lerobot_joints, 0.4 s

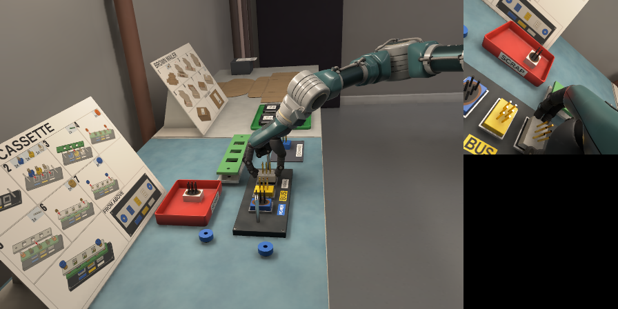R joints 75 57 -80 102 51 -66 56, 604 -225 899, 0 -1 -100, 100 -7 0, 39, tips 15 18 124, 23 72 125, 6 72 125, -10 43 55, -22 42 51. Torso joints 656. Base. Camera 542 588 1325, 16 -90 -42, -99 -13 -9
{"j1.pos": 74.7, "j2.pos": 57.0, "j3.pos": -80.2, "j4.pos": 102.4, "j5.pos": 51.2, "j6.pos": -66.1, "j7.pos": 55.6, "grip.pos": 41, "thumb_x.pos": 14.9, "thumb_y.pos": 18.2, "thumb_z.pos": 124.3, "index_x.pos": 23.2, "index_y.pos": 72.0, "index_z.pos": 125.2, "middle_x.pos": 6.3, "middle_y.pos": 72.2, "middle_z.pos": 125.5, "ring_x.pos": -10.0, "ring_y.pos": 43.2, "ring_z.pos": 55.5, "little_x.pos": -21.9, "little_y.pos": 41.6, "little_z.pos": 51.1, "t1.pos": 655.6, "forward.pos": 0.0, "left.pos": 0.0, "turn_left.pos": 0.0}

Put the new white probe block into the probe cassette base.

{"j1.pos": 74.0, "j2.pos": 57.0, "j3.pos": -80.3, "j4.pos": 102.3, "j5.pos": 50.6, "j6.pos": -65.4, "j7.pos": 55.9, "grip.pos": 25, "thumb_x.pos": 16.0, "thumb_y.pos": 35.8, "thumb_z.pos": 120.3, "index_x.pos": 22.5, "index_y.pos": 62.8, "index_z.pos": 123.4, "middle_x.pos": 5.6, "middle_y.pos": 62.9, "middle_z.pos": 122.2, "ring_x.pos": -10.4, "ring_y.pos": 42.7, "ring_z.pos": 55.6, "little_x.pos": -21.4, "little_y.pos": 41.3, "little_z.pos": 51.4, "t1.pos": 655.6, "forward.pos": 0.0, "left.pos": 0.0, "turn_left.pos": 0.0}
